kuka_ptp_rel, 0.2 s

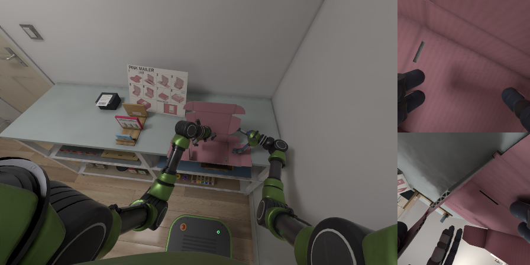R joints 17 13 74 92 -76 126, 587 -139 856, 5 87 -48, -74 -29 -61, 108, tips 0 -67 146, 12 54 147, -12 63 147. L joints -16 7 109 31 -76 126, 555 31 876, 26 -5 -96, 34 -93 14, 77, tips 0 47 146, 12 -47 147, -12 -47 147. Torso joints 590. Base. Head 7 54. Camera 102 8 1586, 58 7 -81, 12 -99 0

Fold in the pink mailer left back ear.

R: GRIP(111.1)
R: SET_thumb({thumb_x 0.0, thumb_y 0.7, thumb_z -0.9})
L: PTP_REL {A1 5.54, A2 0.06, A3 -0.19, A4 9.25, A5 -3.28, A6 -10.59}
L: GRIP(76.6)
L: SET_thumb({thumb_x 0.0, thumb_y 13.2, thumb_z 0.8})
L: SET_index({index_x 0.0, index_y -9.2, index_z -0.2})
L: SET_middle({middle_x 0.0, middle_y -10.5, middle_z -0.2})
